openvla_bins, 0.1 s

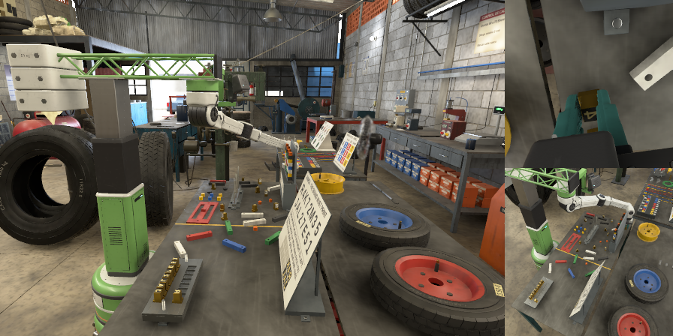R 234 90 1879, -1 97 25, -100 0 -7, 20. Base. Camera 588, 1 -97 -25

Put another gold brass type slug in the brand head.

128 128 128 128 128 128 1 128 128 128
